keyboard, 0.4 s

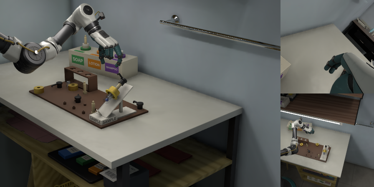R -122 560 1856, 4 100 3, 87 -2 -49, 57, tips 15 11 124, 23 83 125, 6 84 125, -10 41 66, -21 40 59. Base. Camera 1469, 0 35 94, 100 0 0

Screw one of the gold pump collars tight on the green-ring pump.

> d12 f26 s85 k1 e15 j1 x1
